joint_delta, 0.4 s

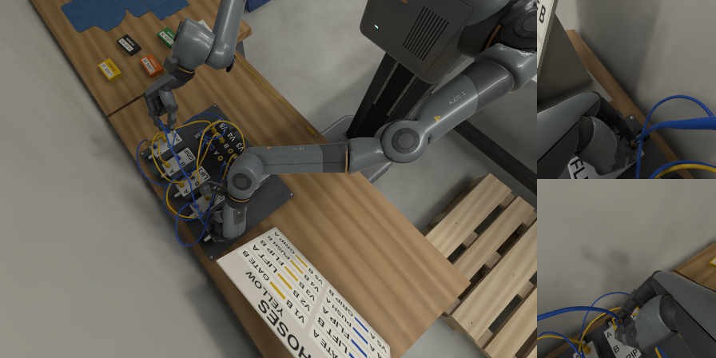R joints 58 62 -56 97 43 -62 123, 743 -222 204, 44 50 -75, 62 -77 -15, 0, tips 16 34 124, 24 57 126, 6 45 63, -14 43 56. L joints 67 12 -60 44 27 -64 143, 812 45 66, 53 -42 -74, -31 -90 30, 0, tips 12 -34 123, 24 -54 124, 6 -45 64, -14 -43 56. Torso joints 632. Base. Camera 729 240 754, -18 -29 -94, -78 62 -5

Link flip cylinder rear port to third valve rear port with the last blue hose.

R500500500500500500500499t504512497i499488496m500500500r500500500 L503500501496501499497501t501502500i500498501m500500500r500501500 B500500500
